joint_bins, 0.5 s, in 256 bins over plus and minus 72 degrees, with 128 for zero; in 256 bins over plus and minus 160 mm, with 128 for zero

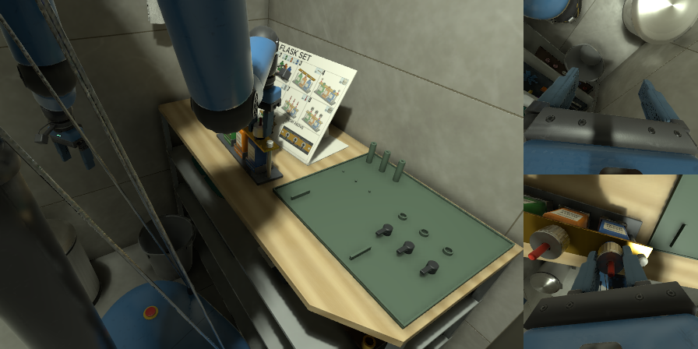R joints -31 16 81 0 -97 -155, 467 17 858, 0 0 -100, 11 -99 0, 37. L joints 78 -3 71 0 -68 -60, 144 510 682, 0 0 -100, -30 95 0, 94. Torso joints 757. Base. Camera -111 -480 1290, 61 51 -61, 66 -75 2

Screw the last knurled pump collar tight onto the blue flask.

128 128 128 128 128 231 78 128 128 128 128 128 128 255 128 128 128 128
